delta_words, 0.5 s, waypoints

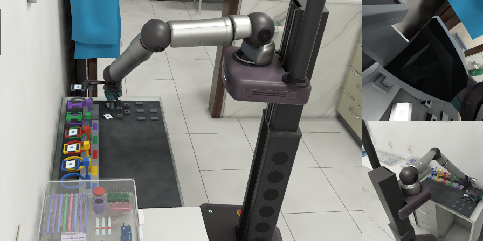R -204 1007 1657, 10 99 3, -25 -1 97, 25, tips 16 19 107, 17 75 108, 7 44 74, -10 41 66, -21 39 59. Base. Camera 1812, 5 54 84, 100 -9 0

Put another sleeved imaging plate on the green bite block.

R down 2 tipaway 0 close 6t500504500i500495501m500500500l500500500 B500500500
